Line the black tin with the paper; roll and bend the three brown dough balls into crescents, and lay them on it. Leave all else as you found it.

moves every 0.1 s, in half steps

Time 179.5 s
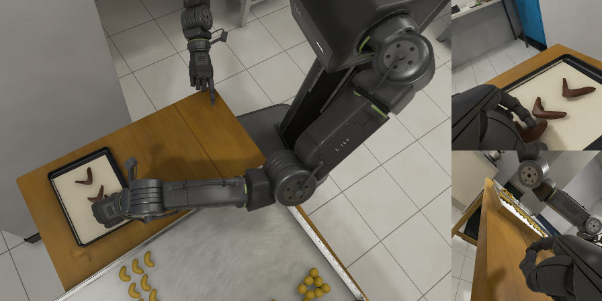C565 R505702386506590457513456411000t528566579i524592601m505534554r492532549l482531546e500644494 L450701304492592537589491544012t517478605i518444605m505463559r492466553l482467548e549661310

L503472500
L503468500
L502472501
L502482501
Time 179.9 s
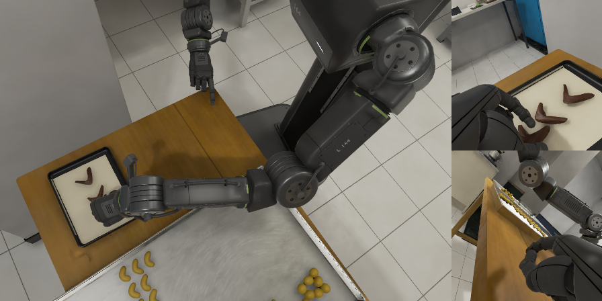C565 R505702386506590457513456411000t528566579i524592601m505534554r492532549l482531546e500644494 L450696304492592537589491544012t517478605i518444605m505463559r492466553l482467548e550660309

L502490501
hold
hold
hold
L509486505t496506499i495493500m500500503r500500502l500500501
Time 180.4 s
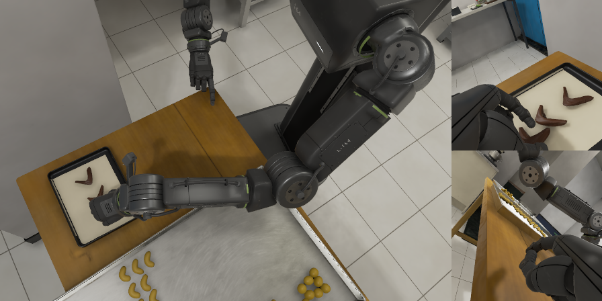C565 R505702386506590457513456411000t528566579i524592601m505534554r492532549l482531546e500644494 L450695304492592537589490544012t517478605i518444605m505463559r492466553l482467548e549660309

L519472509t496512499i497487500
L539456516503500503500t496517499i496483500
L564448521506500505500t498513500r500500501l500500502
L595454525511500509500e592532461
